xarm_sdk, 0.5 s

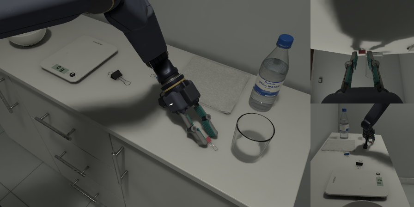R 628 -42 823, 41 -67 -62, 85 52 0, 27. Camera 435 -396 1329, 13 68 -72, 98 -20 -1
arm.set_servo_cartesian([628.2, -42.4, 822.7, 179.9, 51.8, 121.2])
arm.set_gripper_position(242)

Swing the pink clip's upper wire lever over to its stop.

arm.set_servo_cartesian([628.1, -42.5, 833.5, 179.9, 51.7, 121.2])
arm.set_gripper_position(297)
